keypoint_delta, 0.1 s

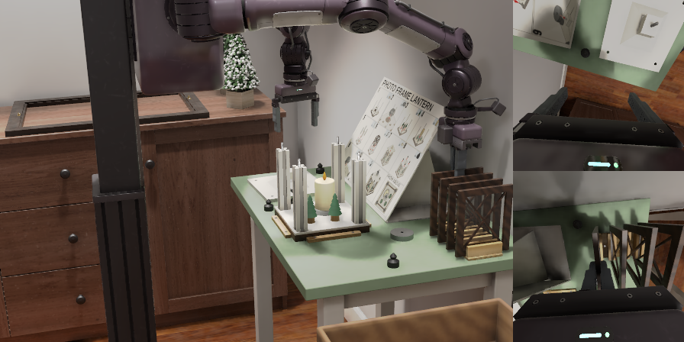R 424 538 1569, 0 100 0, 24 0 -97, 7. L 93 546 2089, 0 100 0, -90 0 -43, 110. Base. Camera 682, -1 31 95, 100 4 0

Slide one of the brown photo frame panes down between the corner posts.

R500496500501499495498499507 B500500500
